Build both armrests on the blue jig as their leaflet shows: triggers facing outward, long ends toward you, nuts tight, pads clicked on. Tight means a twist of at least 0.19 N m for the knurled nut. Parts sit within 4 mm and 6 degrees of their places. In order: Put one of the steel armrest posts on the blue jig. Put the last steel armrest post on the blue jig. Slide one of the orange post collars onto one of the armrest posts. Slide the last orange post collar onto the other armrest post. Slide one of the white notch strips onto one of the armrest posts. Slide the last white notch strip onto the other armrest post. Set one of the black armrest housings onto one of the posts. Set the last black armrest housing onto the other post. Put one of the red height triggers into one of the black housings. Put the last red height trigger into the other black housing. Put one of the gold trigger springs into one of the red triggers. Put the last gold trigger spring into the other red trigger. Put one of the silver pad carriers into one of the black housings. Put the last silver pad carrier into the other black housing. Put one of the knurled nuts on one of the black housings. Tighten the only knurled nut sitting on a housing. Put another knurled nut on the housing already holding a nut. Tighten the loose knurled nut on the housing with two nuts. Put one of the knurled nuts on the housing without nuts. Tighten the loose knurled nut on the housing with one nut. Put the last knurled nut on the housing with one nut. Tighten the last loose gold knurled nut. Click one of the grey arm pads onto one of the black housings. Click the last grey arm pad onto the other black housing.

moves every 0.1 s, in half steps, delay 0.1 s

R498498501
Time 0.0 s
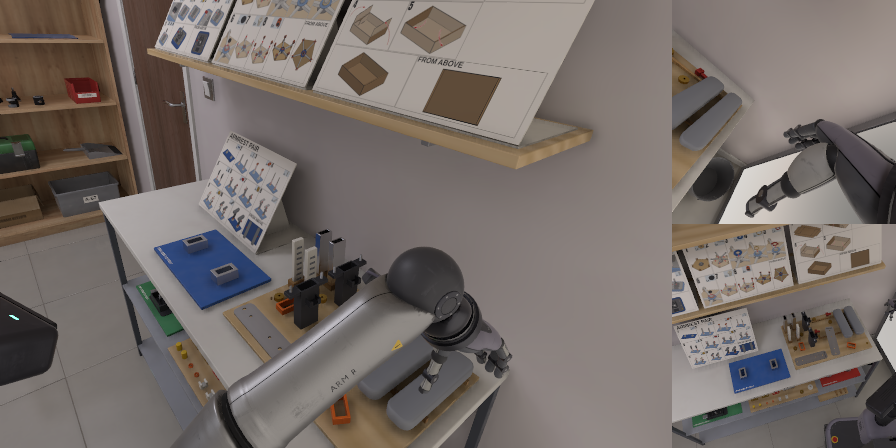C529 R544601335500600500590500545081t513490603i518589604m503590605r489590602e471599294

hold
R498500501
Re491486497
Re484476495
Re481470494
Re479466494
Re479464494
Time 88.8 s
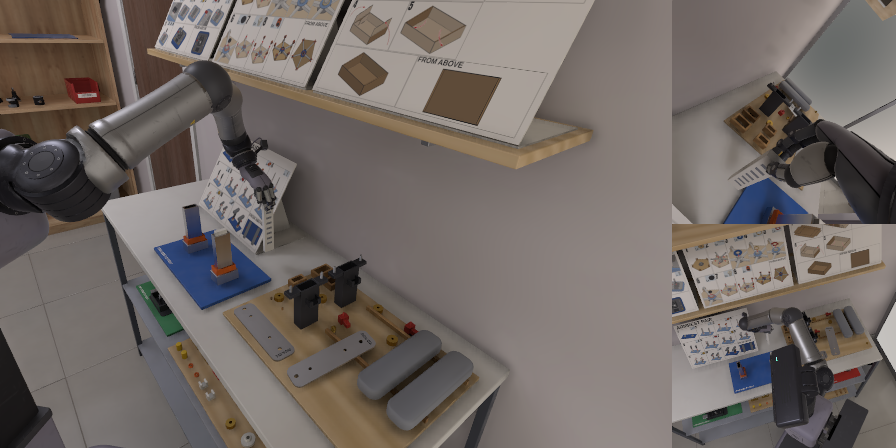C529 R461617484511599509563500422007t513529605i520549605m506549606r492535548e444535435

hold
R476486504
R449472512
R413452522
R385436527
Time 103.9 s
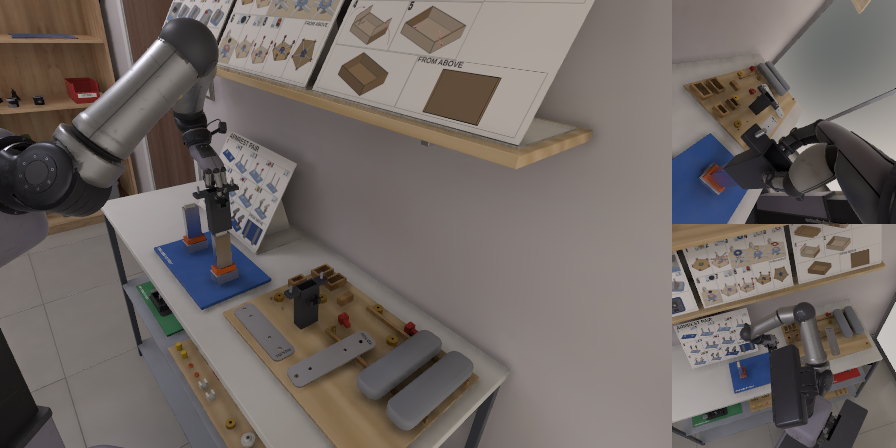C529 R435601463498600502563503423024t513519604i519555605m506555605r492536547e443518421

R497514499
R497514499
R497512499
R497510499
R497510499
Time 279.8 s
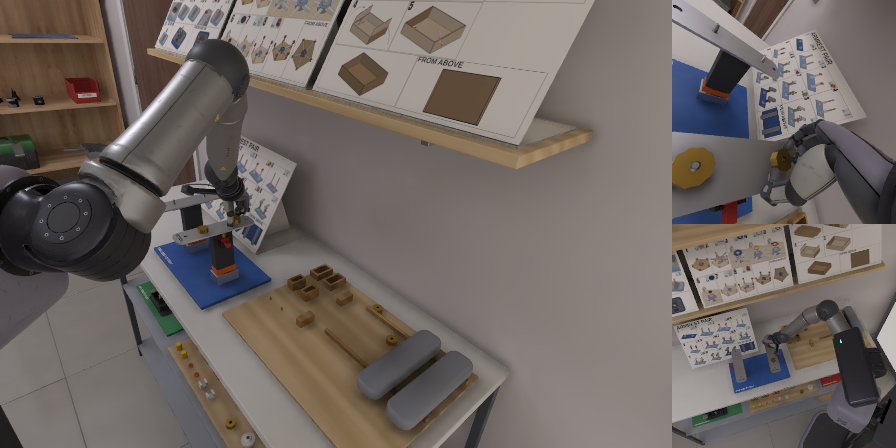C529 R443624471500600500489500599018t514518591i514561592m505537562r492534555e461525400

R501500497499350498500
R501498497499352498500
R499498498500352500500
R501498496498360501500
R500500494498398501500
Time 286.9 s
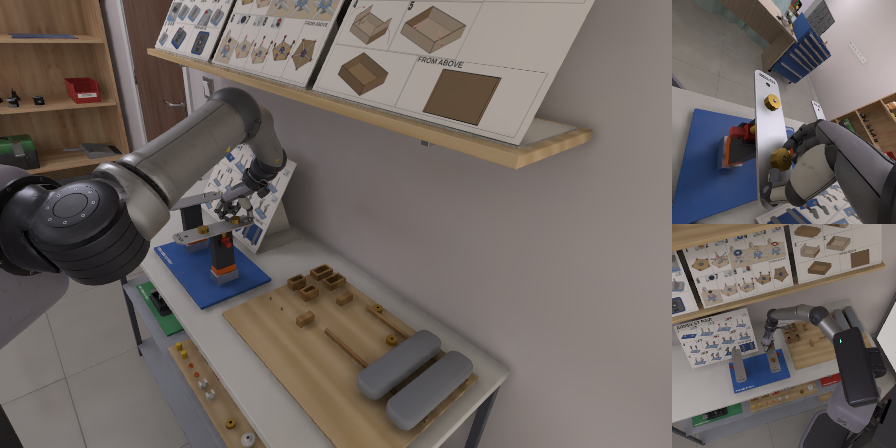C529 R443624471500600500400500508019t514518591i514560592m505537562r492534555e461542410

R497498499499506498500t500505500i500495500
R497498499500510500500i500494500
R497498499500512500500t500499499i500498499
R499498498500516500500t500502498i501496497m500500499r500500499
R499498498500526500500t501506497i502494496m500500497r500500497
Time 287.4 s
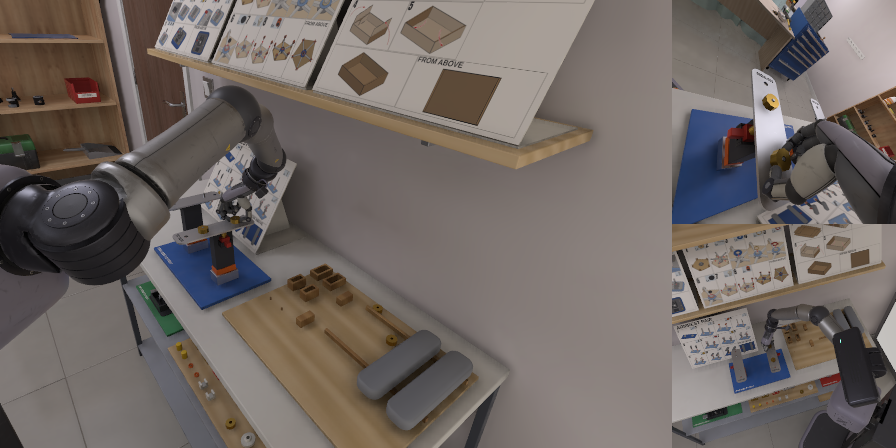C529 R443624471500600500401500514013t514521591i514555592m505537562r492534555e461540409

R499498498502560499500t501507498i501493497e509458476
R497496499502598499500t501508497i501492497m500500497
R499496496500628500500m500500497r500500498
R501496496500642500500r500500498
R501498496500648500500m500500497r500500498
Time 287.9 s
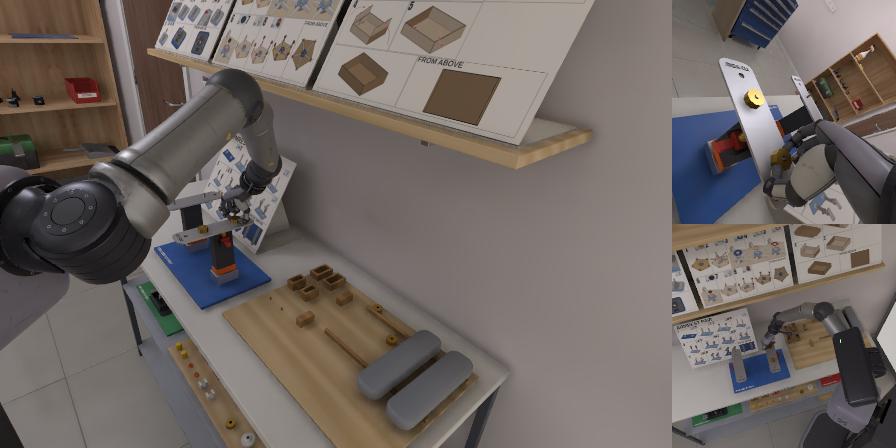C529 R443624471500600500422500563011t514522590i515555592m505537558r492534552e463530403

R503498495500650500500
R502498493500650500500m500500498r500500498e469468495
R502498493500650500500m500500498e449478511
R500498494499650498500
R498498494499650498500m500501498r500501498e416500534
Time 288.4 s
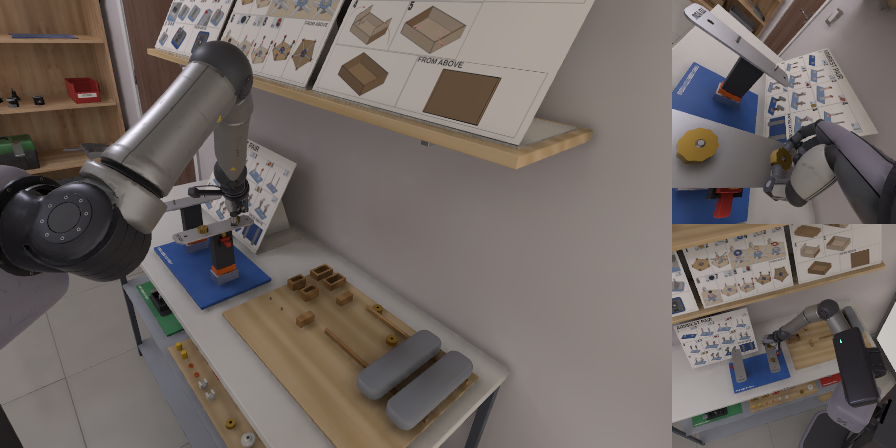C529 R444624471499600500513500599011t514522591i515555592m506537554r492534549e456524402

R496498495499650498500
R496498495499650498500
R494498496500650500500
R492498496500650500500r500501500
R491498497500648500500
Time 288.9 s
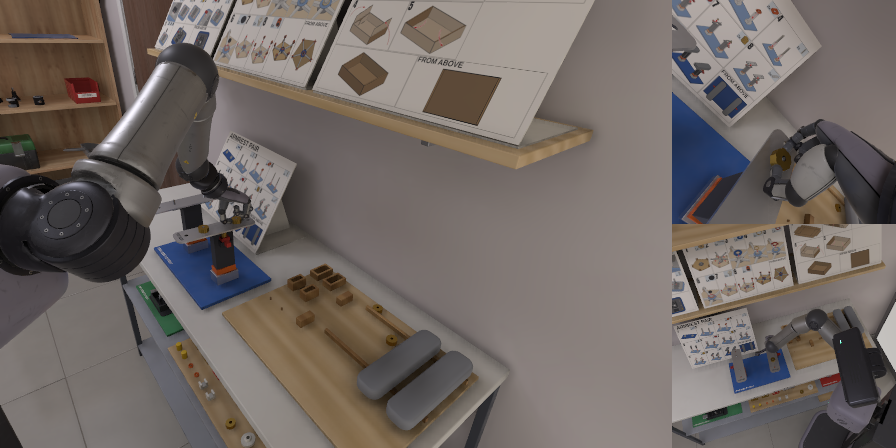C529 R444624470500600501591500540011t514522591i515555592m505538553r492535547e442530410

R491498497500648500500
R491498497500650500500
R491498499501642502500
R491498499501604502500
hold
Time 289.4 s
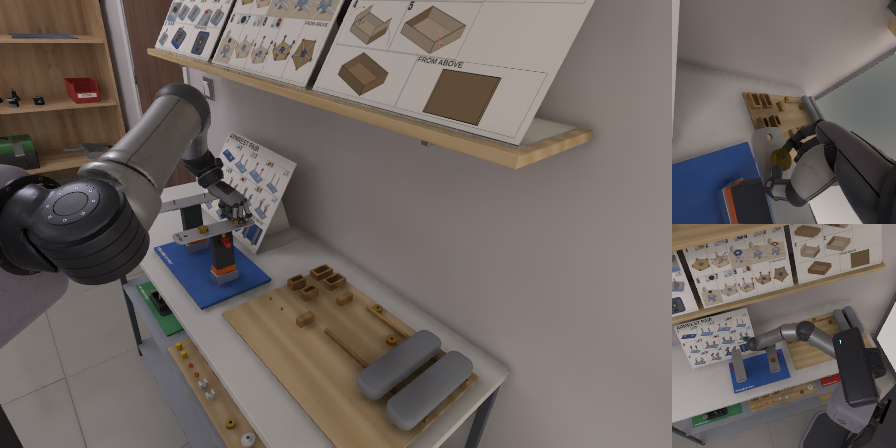C529 R444624470501600500583500445011t514522591i515555592m505538553r492536547e437548418

hold
R497498499500508500500
hold
hold
hold
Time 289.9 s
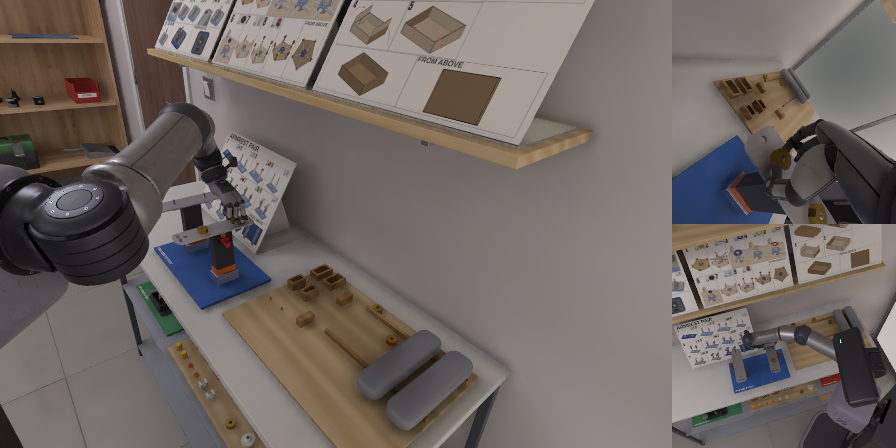C529 R443624470500600500573500431011t514522591i515555592m505538553r492536547e437551418

R497498499500486500500t501506498i501493498
R497498499500464500500t500502499i500498499
R499498498500428500500t500499500i500501500e503438484
R499498498500394500500t499498500i500502500
R501498497500368500500t499496501i500503500
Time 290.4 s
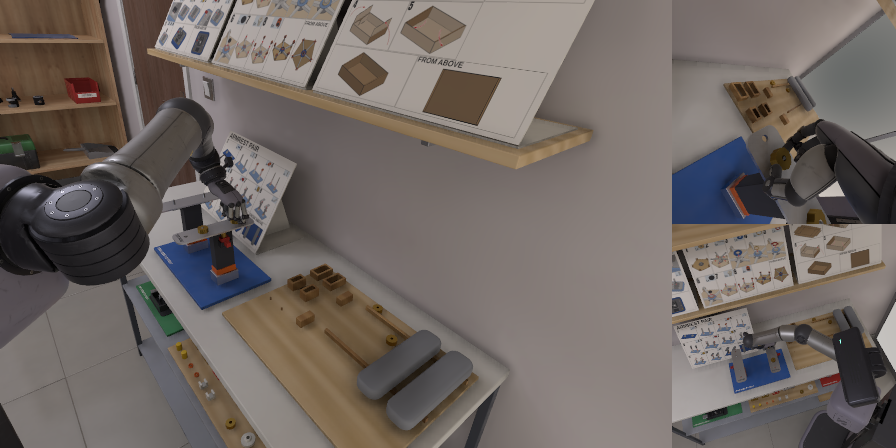C529 R443624471500600500587500450013t515522591i514556592m505538553r492536547e437543417

R499498496500356500500t499495501i500503500
R499498496500352500500t499497500e531412454
R497498497500352500500t500499499i500502499m500499504r500499504
R496498495498352501500m500498506
R494498496498350501500m500498506r500499505
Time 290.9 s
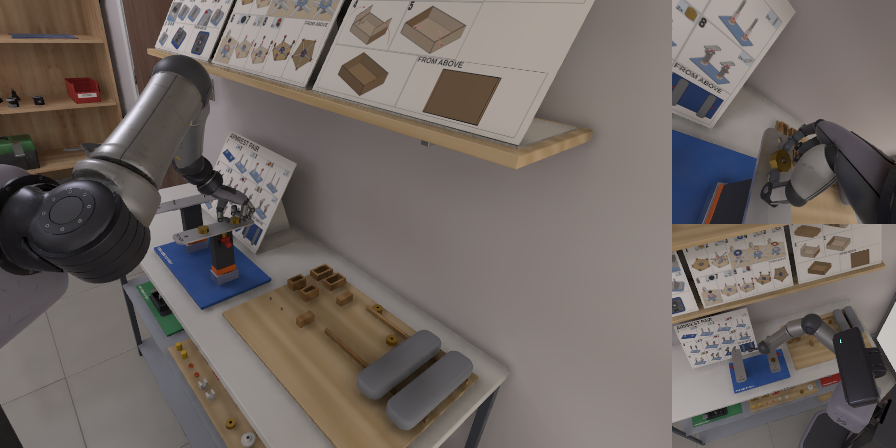C529 R444624471501600501585499552018t514517591i514560591m505537556r492535550e444527408

R494498496498350501500m500500505r500499504
R494500496498350501500m500501504r500499504
R494500496500352500500
R497500497500352500500
R499500496500352500500
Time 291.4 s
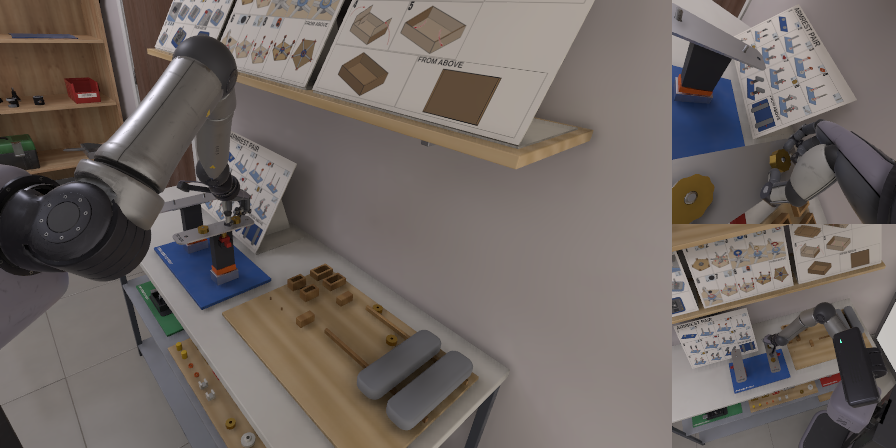C529 R443624471500600500510500600019t514517591i514560591m505537562r492534555e458524401

R499500498500350500500
R501500497500350500500e523548520
R502500499499350498500
R501500497500352500500
R499498496500360500500
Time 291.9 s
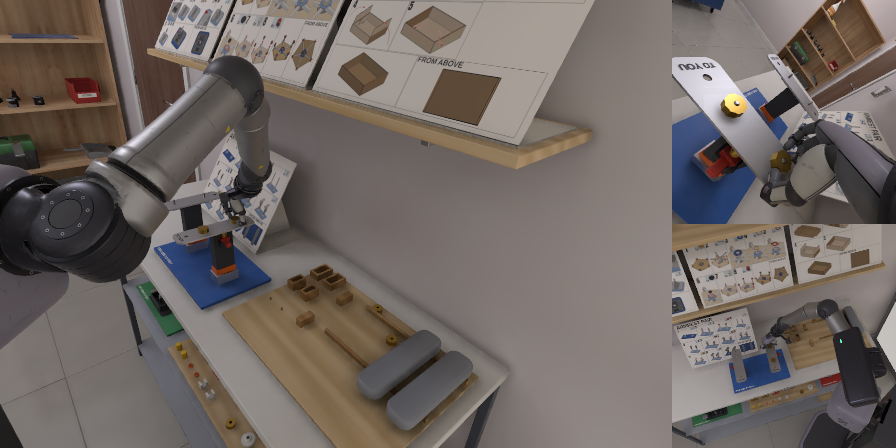C529 R443624471500600500420500560019t514518591i514560591m505537562r492534555e463533405

R501498496498398501500
R501498496498442501500
hold
R499498496500492500500
hold
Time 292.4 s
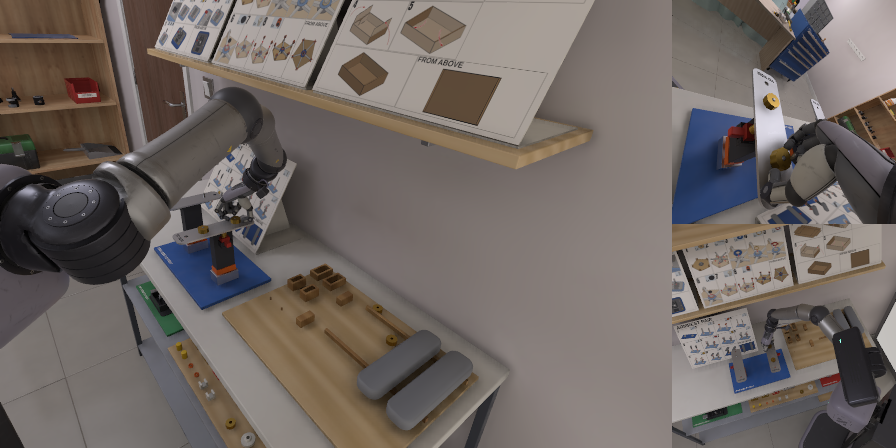C529 R443624471500600500400500509019t514518591i514560591m505537562r492534555e461542409

hold
R497498499500502500500t500504500i500496501
R497498499500506500500t500505500
R497496499500510500500i500495500
R497498499500512500500t501503500i501495500
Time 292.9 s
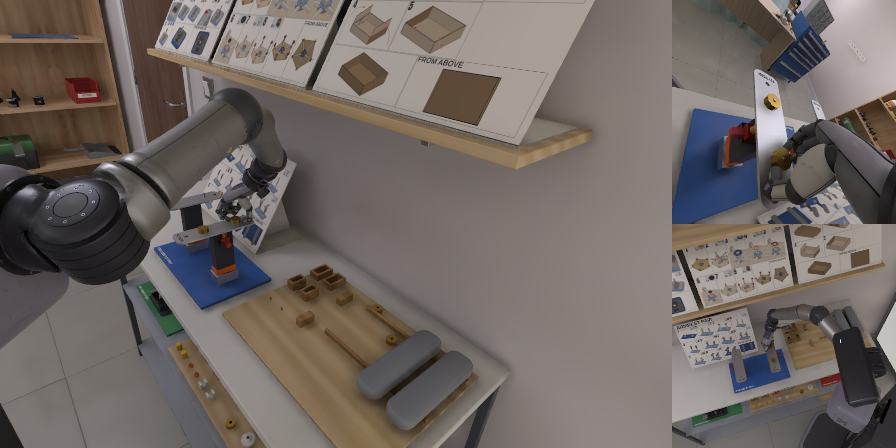C529 R443624471500600500401500511013t514521591i514557592m505537562r492534555e462541409

R497498499500516500500t500499500i500499500
R497498499500526500500t500501499i500497498
R499498498500560500500t500504498i501494497m500500497r500500498
R499498498500598500500t501507497i502493496e511438463
R499496498500628500500i501494497r500500497
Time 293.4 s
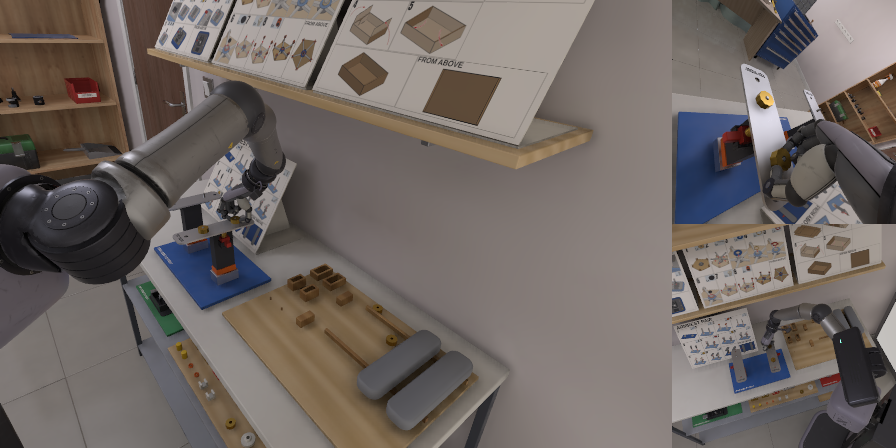C529 R443625471499600500412500547011t514522590i515555591m505537559r492534553e464536406

R501496496500642500500t501508497i501492497m500500497
R501496496499648498500r500500498
R503498495499650498500m500500497r500500498
R502498493499650498500m500500497r500500498e459464497
R502498493499650498500
